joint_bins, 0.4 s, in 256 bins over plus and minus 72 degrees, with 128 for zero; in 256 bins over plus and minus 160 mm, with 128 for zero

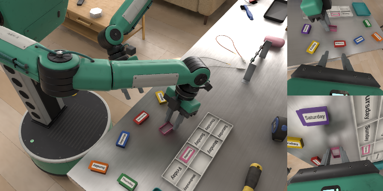R joints 89 9 -104 50 -90 97 -23, 731 -133 21, -15 -31 -94, 90 -43 0, 30. L joints 91 15 -105 110 -137 63 80, 571 -98 60, 57 -35 -74, -52 -85 -1, 44. Torso joints 594. Camera 858 -608 727, -29 58 -76, 90 43 -1

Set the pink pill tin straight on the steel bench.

129 129 126 133 124 124 113 53 128 128 128 128 128 128 128 102 128
